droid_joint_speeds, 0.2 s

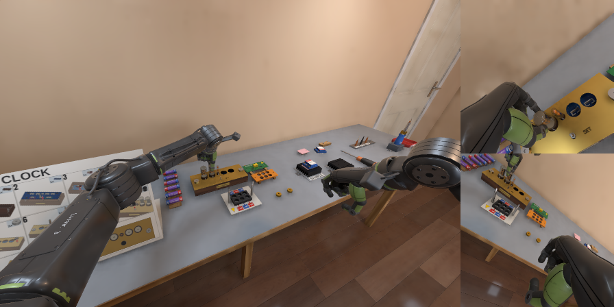R joints 90 59 -74 113 81 -72 25, 480 -197 977, -1 -1 -100, 86 51 -1, 17, tips 17 24 106, 17 70 108, 6 44 74, -10 41 66, -22 39 60. L joints 84 26 -78 61 46 -80 69, 685 231 893, 1 -1 -100, -84 -55 0, 11, tips 15 -29 124, 15 -65 125, 7 -45 64, -10 -42 57, -22 -42 52. Torso joints 335. Base. Camera 110 18 1327, 84 18 -52, 21 -98 0

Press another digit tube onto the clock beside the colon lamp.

[0.00, -0.01, 0.00, -0.02, 0.00, 0.00, -0.01, 0.82, 0.000, 0.000, 0.000, 0.000, 0.000, 0.000, 0.000, 0.000, 0.000, 0.000, 0.000, 0.000, 0.000, 0.000, 0.000, -0.05, -0.02, -0.01, -0.04, -0.03, 0.05, 0.01, 1.00, 0.002, -0.012, -0.008, 0.002, 0.011, -0.008, 0.000, 0.000, 0.000, 0.000, 0.000, 0.000, 0.001, -0.004, -0.005, 0.000, 0.000, 0.000, 0.00]
